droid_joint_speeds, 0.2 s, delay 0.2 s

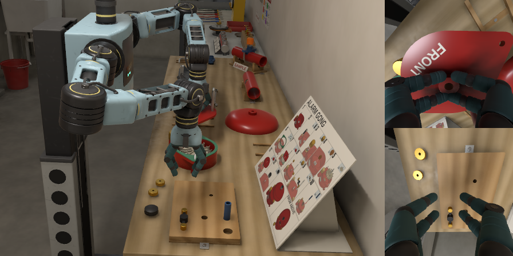R joints 79 90 -88 140 83 -84 50, 316 -298 120, 0 0 -100, 100 0 0, 38, tips 19 -27 131, 19 27 131, -19 27 131, -19 -27 131. L joints 99 46 -109 131 -93 77 134, 341 126 113, 0 1 -100, 64 77 1, 5, tips 19 10 107, 19 -11 107, -19 -6 108, -19 5 107. Torso joints 773. Base. Camera 335 -1371 733, 0 91 -41, 100 2 4

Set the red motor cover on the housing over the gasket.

[0.01, 0.00, 0.01, 0.00, 0.02, -0.01, 0.00, 0.66, 0.000, 0.000, 0.000, 0.000, 0.000, 0.000, 0.000, 0.000, 0.000, 0.000, 0.000, 0.000, -0.02, -0.80, 0.10, -0.54, 0.15, -0.02, 0.24, 1.00, 0.000, 0.000, 0.000, 0.000, 0.000, 0.000, 0.000, 0.000, 0.000, 0.000, 0.000, 0.000, -0.005, 0.000, 0.000, 0.00]
